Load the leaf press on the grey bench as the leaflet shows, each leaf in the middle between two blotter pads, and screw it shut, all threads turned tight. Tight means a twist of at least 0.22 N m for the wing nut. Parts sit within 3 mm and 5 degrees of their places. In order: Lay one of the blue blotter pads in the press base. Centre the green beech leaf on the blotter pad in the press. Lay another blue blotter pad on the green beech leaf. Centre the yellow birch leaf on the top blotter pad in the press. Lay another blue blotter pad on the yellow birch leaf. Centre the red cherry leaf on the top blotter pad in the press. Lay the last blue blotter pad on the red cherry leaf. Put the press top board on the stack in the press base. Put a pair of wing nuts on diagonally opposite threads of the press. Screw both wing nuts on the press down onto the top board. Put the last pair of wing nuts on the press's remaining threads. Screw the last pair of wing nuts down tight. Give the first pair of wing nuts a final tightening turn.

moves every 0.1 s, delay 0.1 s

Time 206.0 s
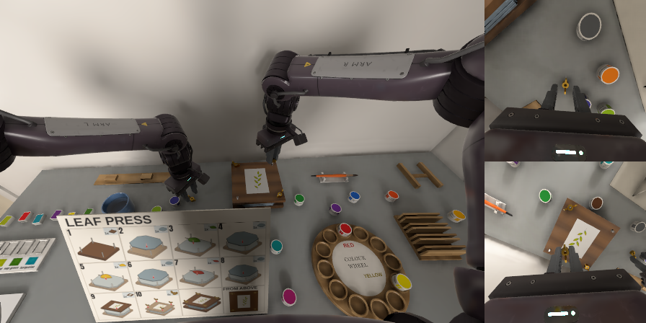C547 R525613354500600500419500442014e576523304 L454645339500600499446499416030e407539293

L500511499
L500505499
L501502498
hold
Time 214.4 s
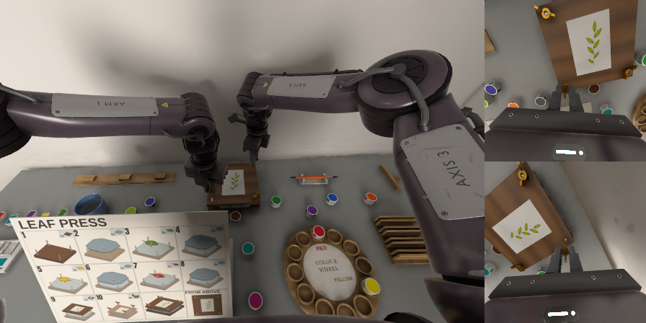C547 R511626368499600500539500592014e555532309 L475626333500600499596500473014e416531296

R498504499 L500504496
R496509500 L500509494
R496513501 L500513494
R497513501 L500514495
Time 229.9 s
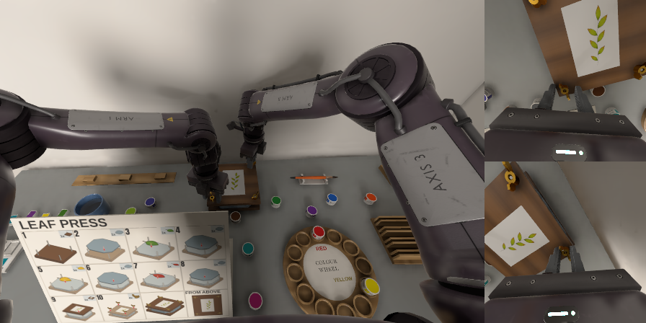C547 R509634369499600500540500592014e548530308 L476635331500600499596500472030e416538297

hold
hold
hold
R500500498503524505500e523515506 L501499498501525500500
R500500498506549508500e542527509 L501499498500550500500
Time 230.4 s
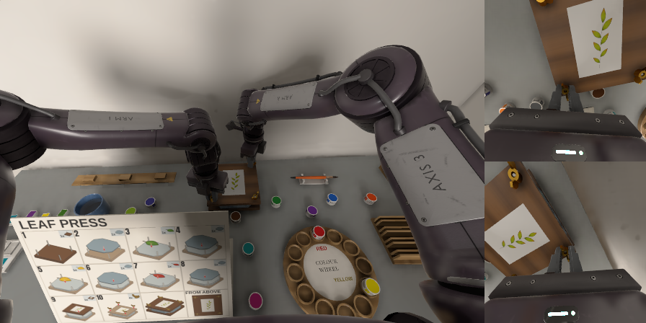C547 R509634369499600500538500592013e548530308 L475635331500600499597500474013e415538297

R501500498507558508500 L501499499500558500500
R501500498506559505500 L501499499500559500500e510485500
R501500498503559502500 L501499499500559500500
R501500498499559501500 L501499499500559500500
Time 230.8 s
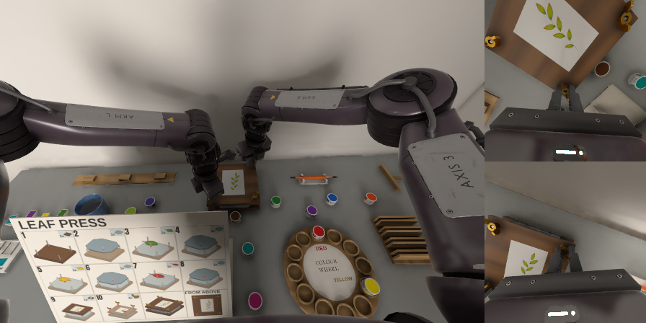C547 R509634369495599513593499537013e562538311 L475635331500600499547500412013e417533297

R501500498495559501500e475514503 L501499499500559500500e510486499
R500500498492559503500e471510501 L501498499500559500500
R500500497492559505500e477508500 L501498499500560500500
R500500498494558506500 L501498499500559500500e505495500
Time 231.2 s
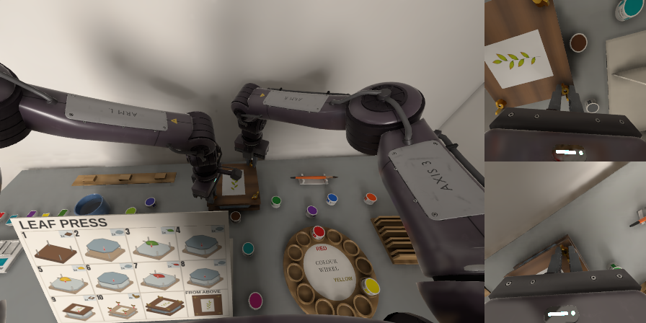C547 R509634369504600507587500451013e555543312 L475635331500600500461500408013e422526296

R500500498497558504500e493507501 L501498499500559500500e500502502
R500500498499559502529e495502500 L501498499499559500529
R500500498500559500500e496503500 L500499500499559500500e502501501
R500500498500551500500e495501500 L501498500500551500500e497508502
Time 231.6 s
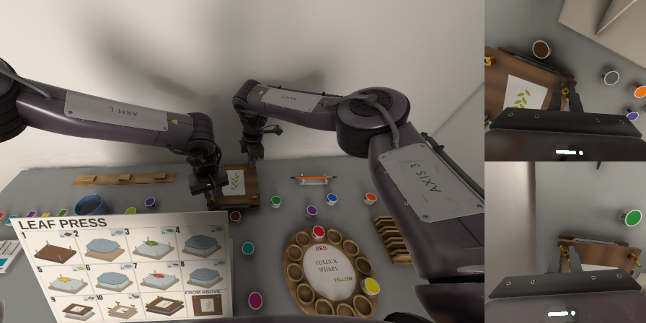C547 R509634369500600500516500401013e553545312 L475635331500600500404499474013e423524296

R500500499500509500500 L501498500500509499500
R500500499500464500500 L499499499500465500500
R500499498500445500500 L499500498500445500500
R500498498500441500500 L500500498500441500500
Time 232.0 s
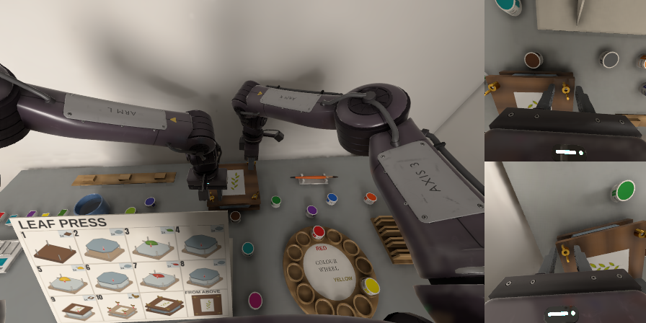C547 R509635369500600500490500401034e551543311 L475634331500600500400500500041e420528296

R501498499502441497500 L500500499500440501500
R502499499505442495500e499491498 L500499499500441501500e498512503
R502500498507443495500e509493499 L500499499500441500500e497507501
R501499499508442496500e517493499 L500500498500441500500
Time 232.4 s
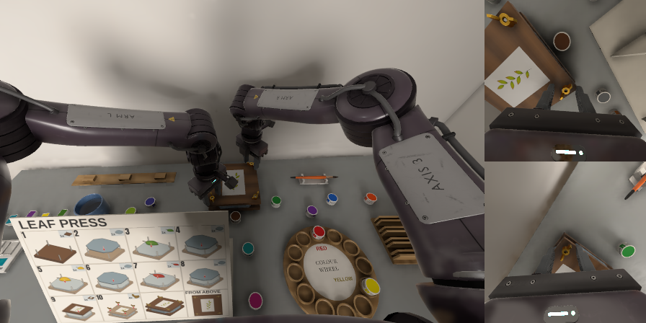C547 R509634369503600504578500438042e551537310 L476634331500600499446499416042e417535297

R500499499506442499500e520495499 L501499499500441501500
R500499499503442500500 L500499499500441501500e502506502
R501499499499441500500 L500500499501441500500e502502501
R500499499495441498460 L500500499501441500460e501503501
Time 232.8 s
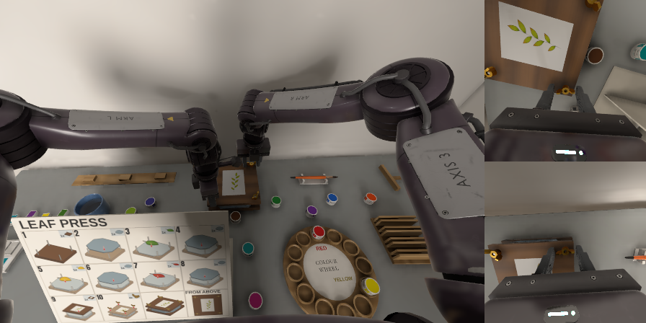C547 R509635369499599514599500510042e559533310 L475635331500600499522499402042e416538298

R500499499493442494460 L500499499500441500460e503499501
R500499498494447492460 L500499499500446500460
R500498498496467495500 L500499499500466500460e501503501
R500499499498489498461
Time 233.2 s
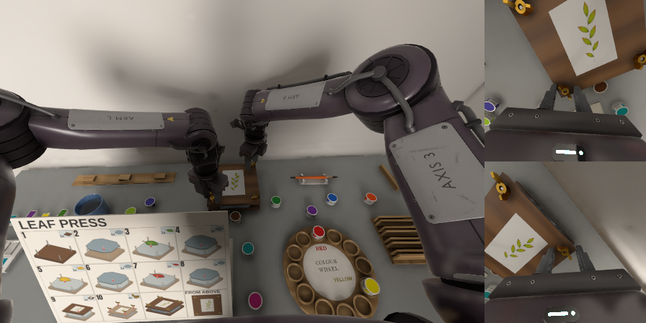C547 R509635369498600502547500588039e549530308 L475635331500600500593500464026e415538298

R501499499500499500500
hold
hold
hold
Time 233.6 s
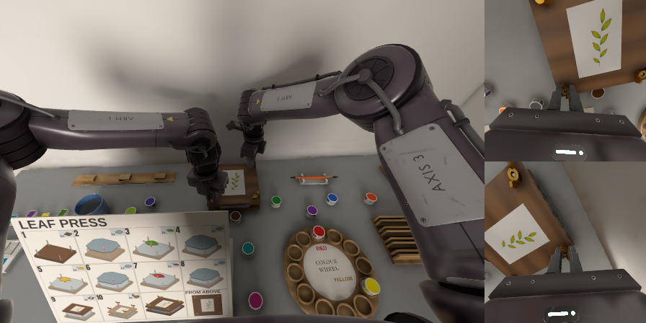C547 R509634369499600500538500592013e547530308 L475635331500600499597500474013e415538297

R500500498503524504500e524518507 L500499499500525500500
R500500498506549508500e544529510 L500499499500550500500
R502500499507558508500 L501499499500558500500
R502500499506559505500 L501499499500559500500
